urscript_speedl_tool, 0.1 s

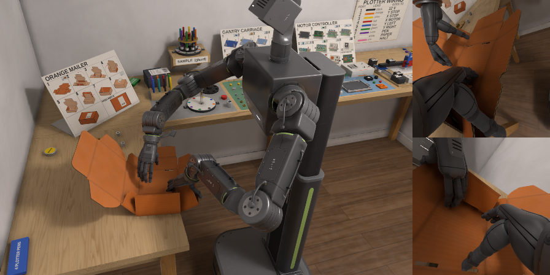R -200 871 1007, 1 100 0, -20 1 -98, 81, tips 12 -14 102, 18 88 104, 4 92 104, -10 93 100, -24 91 84. L -69 906 924, 10 99 -6, 85 -12 -52, 81, tips 18 22 96, 17 -99 98, 3 -104 96, -10 -100 97, -23 -97 79. Base. Camera 1769, 0 57 82, 100 -1 0

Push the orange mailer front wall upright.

speedl(in_tool([0.000, 0.002, 0.093, 0.00, 0.00, 0.00]), a=5) # right
rq_move(0) # right
set_thumb([0.000, 0.000, 0.000]) # right
set_index([0.000, 0.000, 0.000]) # right
set_middle([0.000, 0.000, 0.000]) # right
set_ring([0.000, 0.000, 0.000]) # right
set_little([0.000, 0.000, 0.000]) # right
speedl(in_tool([0.000, 0.000, 0.000, 0.00, 0.00, 0.00]), a=5) # left
rq_move(0) # left
set_thumb([0.000, 0.000, 0.000]) # left
set_index([0.000, 0.000, 0.000]) # left
set_middle([0.000, 0.000, 0.000]) # left
set_ring([0.000, 0.000, 0.000]) # left
set_little([0.000, 0.000, 0.000]) # left
set_base([0.000, 0.000, 0.00])
